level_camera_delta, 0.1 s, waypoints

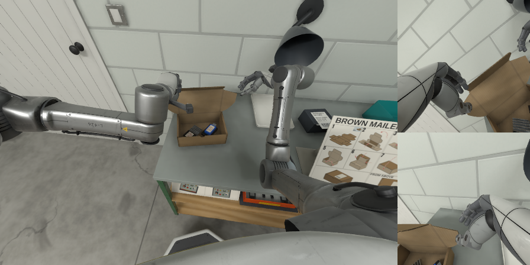R 202 441 606, -68 73 6, 9 0 100, 30, tips 15 28 134, 26 73 135, 7 74 135, -11 44 72. L -85 373 477, 1 88 48, -6 48 -88, 31, tips 15 -27 134, 26 -74 135, 7 -73 135, -11 -43 71. Base. Head -13 51. Camera 1442, 0 78 63, 100 0 0

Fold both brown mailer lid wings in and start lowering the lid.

R501500500500499499499t500500500i500500500m500500500r500500500 L460510490487509495499t500499500i500501500m500500500r500500501 B500500500 E503499
